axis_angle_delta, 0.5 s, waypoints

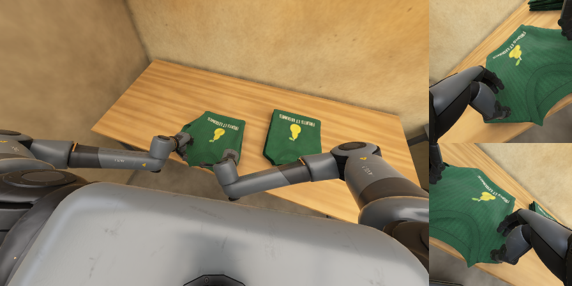R 362 -8 72, -2 1 -100, 98 -22 -2, 43, tips 17 17 123, 26 76 124, 6 76 124, -15 77 121. L 412 200 70, -1 1 -100, -98 22 1, 43, tips 17 -17 124, 26 -76 125, 6 -77 125, -15 -77 121. Base. Head 9 62. Camera 113 10 732, 46 7 -88, 16 -99 0

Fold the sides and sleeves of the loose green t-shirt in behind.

right position: -1.3 0.2 -0.7; rotation: -0.64 -0.75 0.14 0.4; gripper: 4.3; thumb: 0.0 0.0 0.0; index: 0.0 0.0 0.0; middle: 0.0 0.1 0.0; ring: 0.0 0.0 0.0
left position: -1.4 0.3 -0.6; thumb: 0.0 0.1 0.0; index: 0.0 0.0 0.0; middle: 0.0 0.0 0.0; ring: 0.0 0.0 0.0
base: 0.0 0.0 0.0
